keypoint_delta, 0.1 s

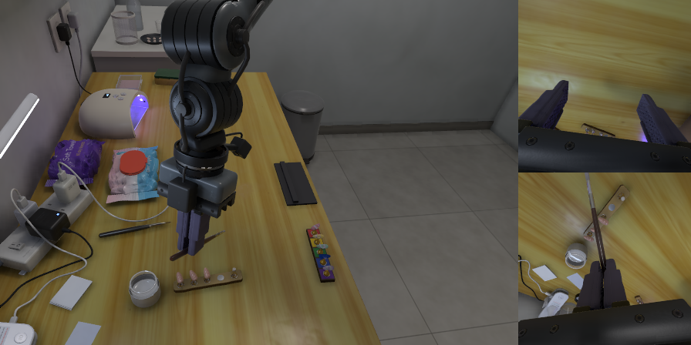R -71 409 336, -11 97 -23, 90 0 -43, 7. L 71 425 52, -12 99 -2, 16 0 -99, 94. Base. Camera 540, 4 63 78, 100 -7 0

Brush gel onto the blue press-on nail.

R466500479507500490520500501 L500500499 B500500500
